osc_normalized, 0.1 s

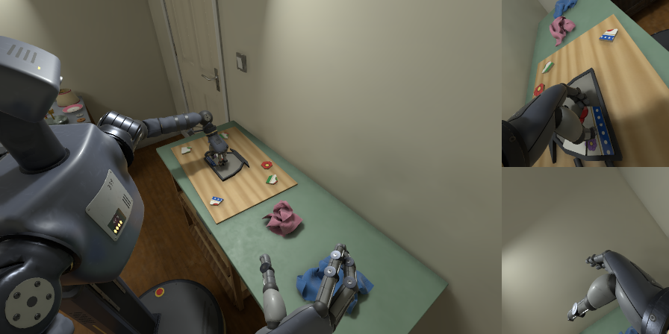R 498 -191 1255, 23 97 -5, 89 -19 41, 96, tips 15 -12 123, 21 106 124, 4 106 125, -13 107 122, -28 104 102. L 277 586 829, -14 9 -99, -67 72 16, 48, tips 15 -15 125, 24 -79 126, 6 -78 125, -9 -41 60, -21 -40 55. Camera 425 -370 1594, 2 76 -65, 100 -5 -3

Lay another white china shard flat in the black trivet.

[0.000, 0.000, 0.000, 0.000, 0.000, 0.000, -1.00, 0.000, 0.000, 0.000, 0.000, 0.000, 0.000, 0.000, 0.000, 0.000, 0.000, 0.000, 0.000, 0.000, 0.000, 0.000, 0.000, 0.000, 0.000, 0.000, 0.000, 0.000, -0.02, 0.000, 0.000, 0.000, 0.000, 0.000, 0.000, 0.000, 0.000, 0.000, 0.000, 0.003, 0.006, 0.000, 0.000, 0.000]
